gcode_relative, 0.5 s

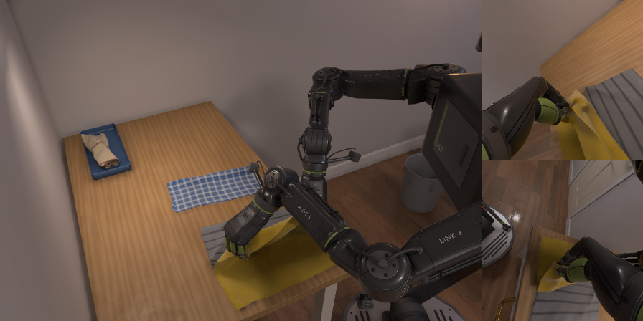R 405 -17 880, 9 -21 -97, 1 98 -21, 0, tips 14 40 125, 18 53 126, 5 51 126, -13 47 121, -28 49 110. L 604 78 885, 1 -5 -100, -90 -43 1, 0, tips 14 -37 124, 20 -50 125, 4 -48 125, -13 -48 122, -28 -49 110. Base. Camera 572 751 1672, 2 -80 -60, -100 0 -4

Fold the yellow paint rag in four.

T1 G91 G1 X-9.2 Y21.0 Z-16.4 A-4.6 B0.1 C0.0 S0.0
T2 G91 G1 X-8.0 Y20.6 Z-16.1 A-2.1 B-1.3 C0.0 S0.5
